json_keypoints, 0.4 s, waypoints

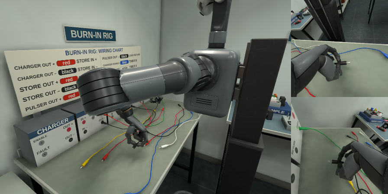R 477 -280 52, 33 -9 -94, -64 -75 -15, 0, tips 17 34 107, 25 56 108, 6 45 63, -13 42 57. L 291 249 64, 1 35 -94, 77 60 23, 0, tips 16 -42 106, 25 -62 108, 6 -45 64, -13 -42 57. Base. Camera -52 717 495, 49 -81 -33, -85 -52 0
{"right": {"points": [436.7, -268.9, 165.0, 483.1, -272.3, 53.9, 470.4, -287.4, 50.9], "thumb": [16.5, 34.1, 107.1], "index": [24.7, 55.7, 108.4], "middle": [5.6, 44.9, 63.2], "ring": [-13.5, 42.1, 56.9]}, "left": {"points": [289.6, 207.4, 176.7, 298.4, 255.2, 66.5, 283.0, 243.2, 62.0], "thumb": [16.1, -41.9, 106.5], "index": [25.4, -62.3, 108.0], "middle": [5.6, -44.7, 63.8], "ring": [-13.5, -42.2, 56.9]}, "base": [0.0, 0.0, 0.000]}

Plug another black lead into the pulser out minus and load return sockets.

{"right": {"points": [425.8, -299.6, 194.0, 474.5, -293.2, 84.1, 463.3, -309.3, 80.0], "thumb": [18.6, 41.1, 104.4], "index": [24.8, 48.7, 104.7], "middle": [5.6, 44.9, 63.1], "ring": [-13.3, 41.7, 57.2]}, "left": {"points": [252.2, 158.6, 200.6, 280.3, 202.7, 92.1, 262.1, 195.8, 86.5], "thumb": [20.6, -55.7, 98.1], "index": [24.4, -48.9, 100.6], "middle": [5.6, -44.3, 63.8], "ring": [-13.3, -41.9, 57.0]}}
